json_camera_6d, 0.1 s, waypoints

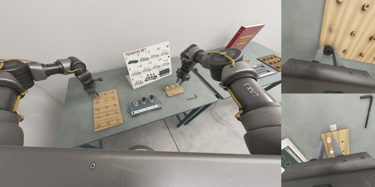R 327 -92 800, 0 59 81, 30 77 -56, 29. L -360 9 758, 1 58 81, 30 77 -56, 29. Base. Camera 651, 0 -59 -81
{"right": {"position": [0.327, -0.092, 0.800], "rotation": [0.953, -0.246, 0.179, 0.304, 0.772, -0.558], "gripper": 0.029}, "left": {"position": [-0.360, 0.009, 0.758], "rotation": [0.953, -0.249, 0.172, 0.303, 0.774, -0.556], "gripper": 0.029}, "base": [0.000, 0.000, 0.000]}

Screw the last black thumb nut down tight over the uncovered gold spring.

{"right": {"position": [0.327, -0.092, 0.800], "rotation": [0.955, -0.245, 0.170, 0.298, 0.776, -0.556], "gripper": 0.029}, "left": {"position": [-0.357, 0.001, 0.746], "rotation": [0.953, -0.250, 0.172, 0.303, 0.773, -0.557], "gripper": 0.000}, "base": [0.000, 0.000, 0.000]}
